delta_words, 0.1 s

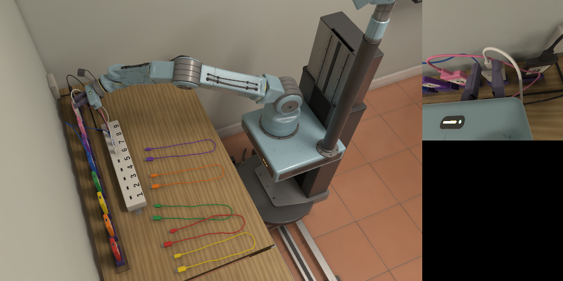R -519 1168 1060, -88 32 -36, -37 1 93, 21. Base. Camera 1303, 0 80 60, 100 0 0

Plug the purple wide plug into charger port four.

R right 3 up 1 away 3 B500500500
